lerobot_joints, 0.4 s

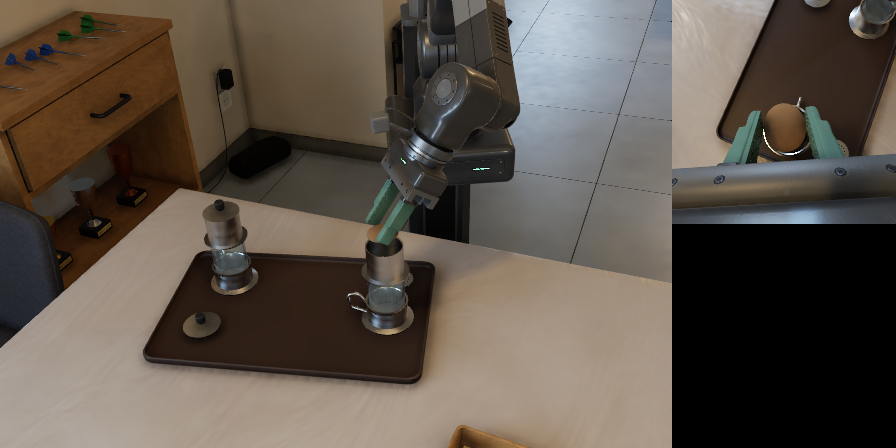R joints -1 40 88 -44 51 -78, 614 -160 187, 16 -54 -83, -96 -28 0, 41. Torso joints 413. Camera 1516 -164 822, -82 -6 -57, -1 100 -8
{"j1.pos": -0.8, "j2.pos": 39.6, "j3.pos": 88.0, "j4.pos": -43.7, "j5.pos": 51.4, "j6.pos": -77.5, "grip.pos": 38, "t1.pos": 413.0}

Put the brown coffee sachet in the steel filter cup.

{"j1.pos": -0.7, "j2.pos": 39.4, "j3.pos": 90.3, "j4.pos": -45.2, "j5.pos": 48.8, "j6.pos": -77.0, "grip.pos": 35, "t1.pos": 412.9}
